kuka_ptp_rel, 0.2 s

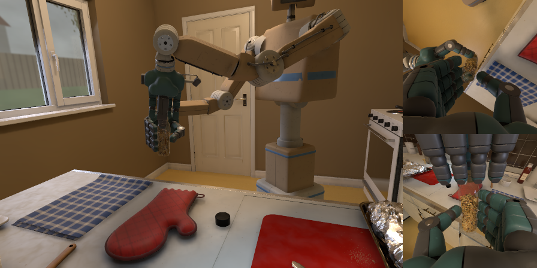R joints 37 3 57 75 -64 7, 681 55 1058, 31 90 -29, 95 -30 8, 37, tips 0 -33 180, 43 30 184, 14 30 184, -14 30 184, -43 30 184. L joints 62 13 52 -138 106 89, 687 102 1142, 0 -42 -91, 33 86 -40, 33, tips 0 30 180, 43 -29 184, 14 -29 184, -14 -29 184, -43 -29 184. Torso joints 678. Camera 889 921 1259, -38 -90 -22, -92 40 -5

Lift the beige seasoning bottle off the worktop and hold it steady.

R: GRIP(22.4)
L: PTP_REL {A1 0.22, A2 0.14, A3 -0.18, A4 0.12, A5 0.08, A6 -0.03}
L: GRIP(38.9)
L: SET_thumb({thumb_x 0.0, thumb_y 2.2, thumb_z -0.5})
L: SET_index({index_x 0.0, index_y -3.5, index_z 0.1})
L: SET_middle({middle_x 0.0, middle_y -0.5, middle_z 0.0})
L: SET_ring({ring_x 0.0, ring_y -2.5, ring_z 0.1})
L: SET_little({little_x 0.0, little_y -3.5, little_z 0.1})
